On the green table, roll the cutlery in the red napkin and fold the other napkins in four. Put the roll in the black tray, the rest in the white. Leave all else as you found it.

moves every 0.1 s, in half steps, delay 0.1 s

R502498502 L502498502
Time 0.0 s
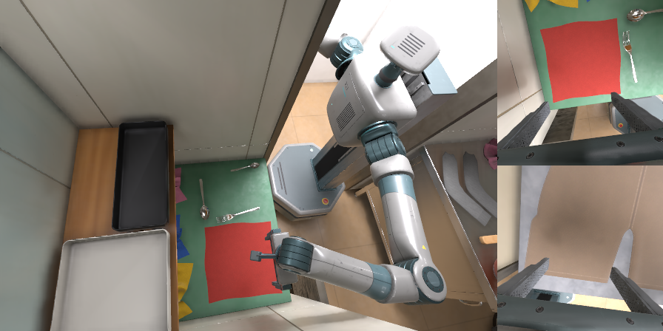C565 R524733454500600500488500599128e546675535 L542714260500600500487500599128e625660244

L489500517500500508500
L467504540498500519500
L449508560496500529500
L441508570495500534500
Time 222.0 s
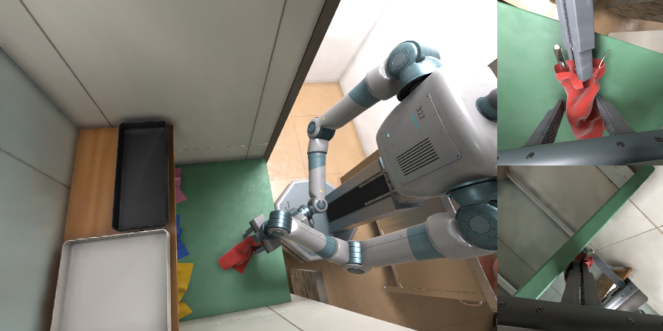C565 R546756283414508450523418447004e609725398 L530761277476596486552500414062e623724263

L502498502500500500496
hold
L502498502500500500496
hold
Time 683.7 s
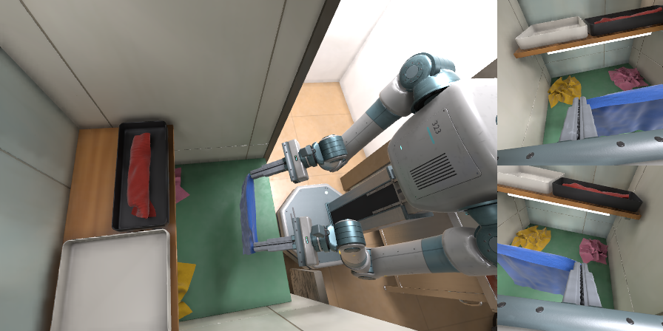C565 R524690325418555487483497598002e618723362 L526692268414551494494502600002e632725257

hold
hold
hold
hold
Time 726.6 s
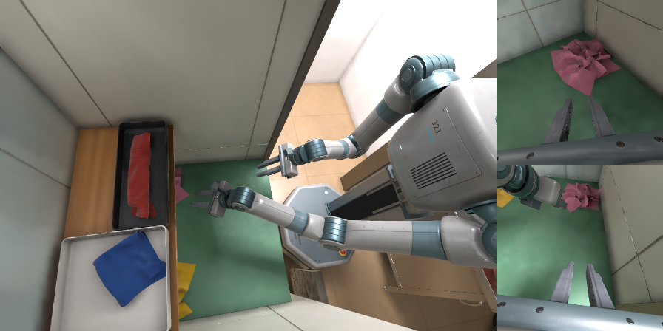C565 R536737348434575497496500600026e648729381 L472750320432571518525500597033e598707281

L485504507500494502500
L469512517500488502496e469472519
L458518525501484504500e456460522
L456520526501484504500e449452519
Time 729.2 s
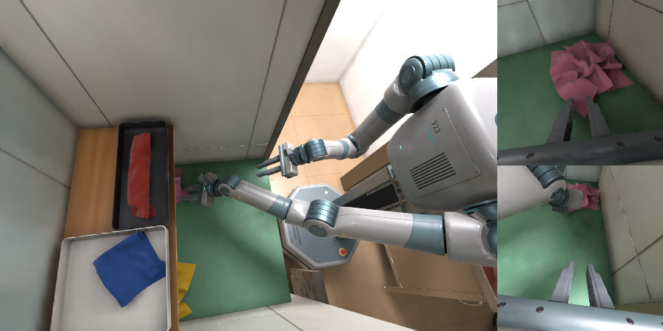C565 R536737349434575497496500600026e648729381 L458760328428569506508500600026e581689290

L504508499
L504508497
hold
hold
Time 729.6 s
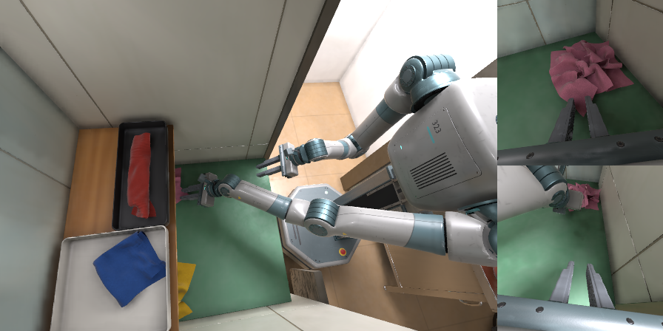C565 R537737348434575497496500600026e648729381 L458760328428569506508500600022e581688290

L504506497
hold
hold
L505504497
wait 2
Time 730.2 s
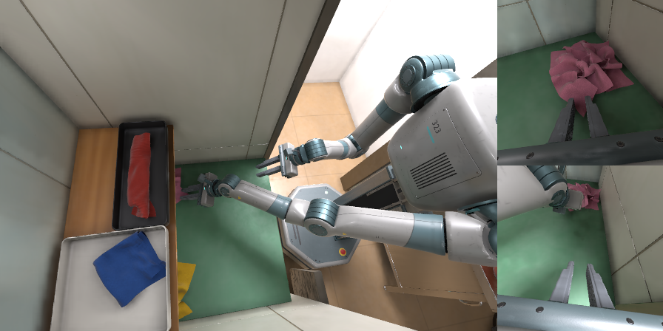C565 R536737349434575497496500600026e648729381 L458760328428569506508500600022e580688291

hold
hold
hold
L505506497
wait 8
L505504497
hold
L505506497
hold
hold
hold
hold
hold
hold
L505504497
hold
L505506497
hold
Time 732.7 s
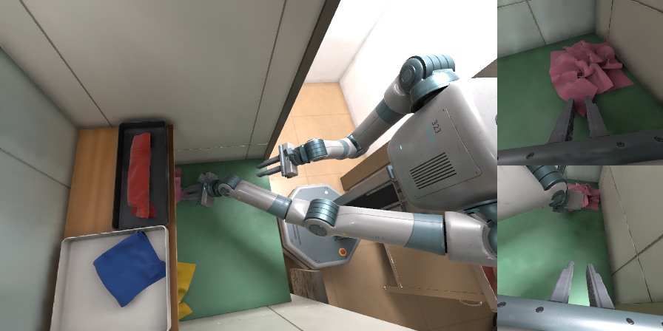C565 R536737349434575497496500600026e648729381 L458760328427569506509500600022e581688290

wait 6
L505504497
hold
L505506497
hold
hold
hold
hold
hold
L505504497500500500494
hold
L506506499
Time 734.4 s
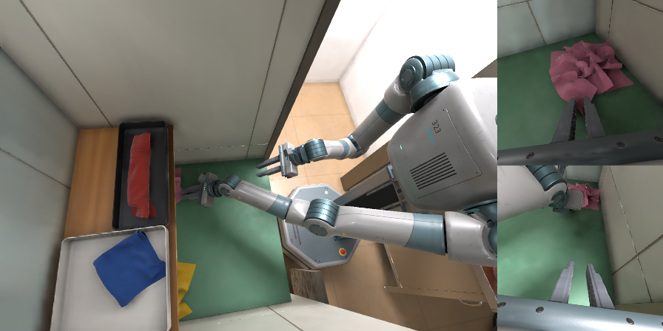C565 R536737349434575497496500600026e648729381 L458760328427568506509500600016e581688290

hold
L505506497502500498494
hold
L505504497500500498497
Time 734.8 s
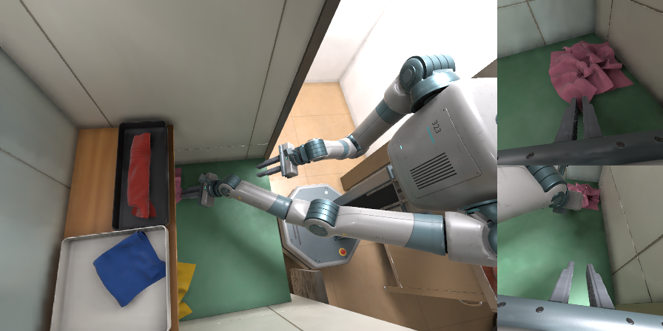C565 R536737348434575497496500600026e648729381 L458760328427568507509500600010e581689290

hold
L505506497500500498495
hold
hold
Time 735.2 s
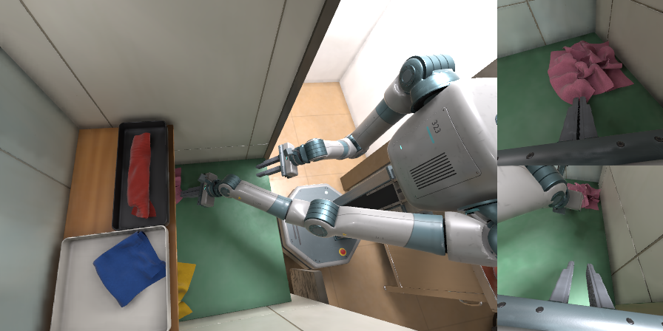C565 R536737348434575497496500600026e648729381 L458760328427568506509500600002e581689290

hold
L513496493500498498500
L524486489
L539480482
L554478476500500498500
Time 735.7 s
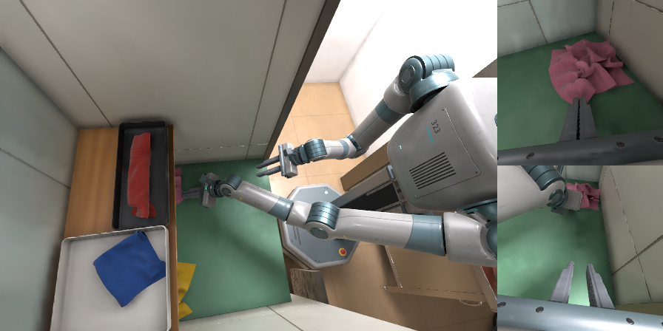C565 R536737349434575497496500600026e648729381 L460759327428569506508500600002e583692289

L569482469500500498500e558566447
L577486467499500496500e560564446
L578490463e560558446
L576492462501500496500e559552451
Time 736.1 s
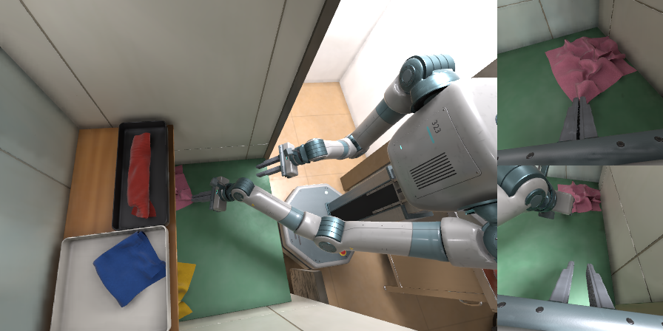C565 R536737348434575497496500600026e648729381 L472756322429570505508500600002e593704280

L572494454
L569494451
L566496445500500498500
L562498444
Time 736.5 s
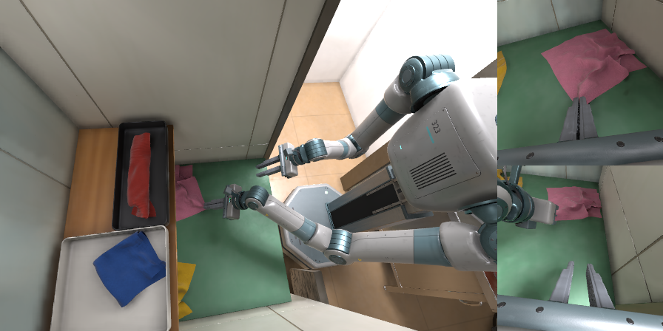C565 R536737348434575497496500600026e648729381 L485755313430571506508499600002e605713270

R497498496 L561500440500500498500
R491500494 L561500440500500498500
R479500486500498500500 L561500440500500498500
R467500480500494500500 L561498440499500496500
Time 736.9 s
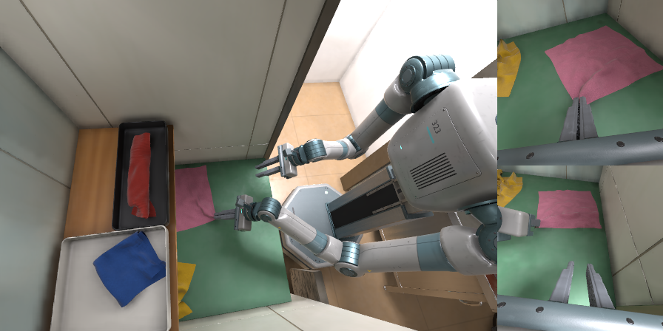C565 R535737348434575497496500600026e647729381 L496755303431572506508500600002e615719261

R456498475500492502500 L559498441
R449500472500492502503 L557500441
R446500468500492502500e440494496 L553500440
R446502468500490500500e440494496 L548500439500498498500
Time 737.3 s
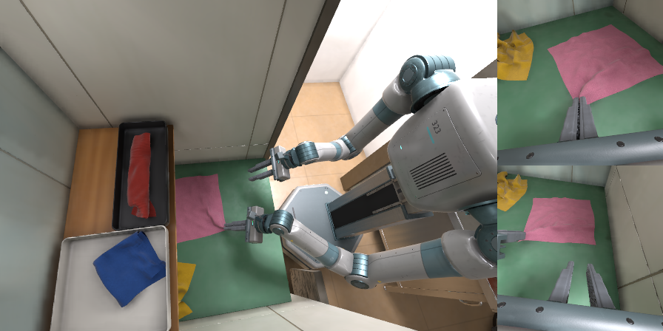C565 R527737343433574494491500600029e640729379 L506755292432573506508500600002e624722251

R447506472500490500500e444492497 L544500438
R448508474500490500500e448492495 L542500438500496498500
R450510474500490500500e450492496 L540500438
R450510474500490500500 L540500436500496498500
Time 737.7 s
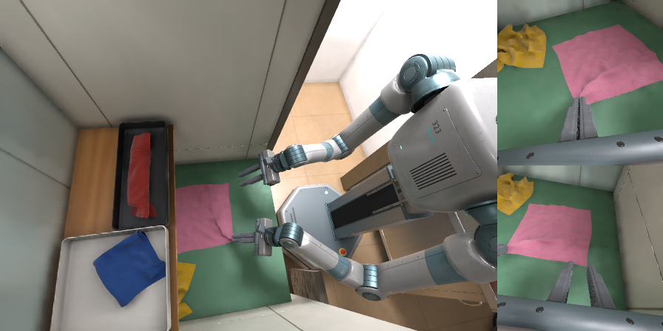C565 R517739338434575491485500599029e630728379 L514756280433574505506500600002e633723242

R450510476498492500500 L540500436
R452510477498492500500 L539500441
R470506486 L528498459
R488502492 L514498481
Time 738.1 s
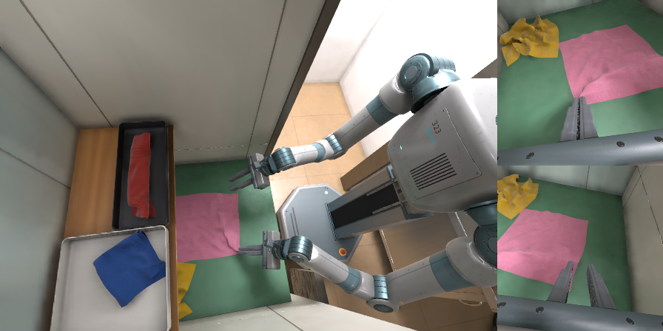C565 R507741333435575487480500598029e621726378 L521756269434575504505500600002e640722233

hold
hold
hold
hold
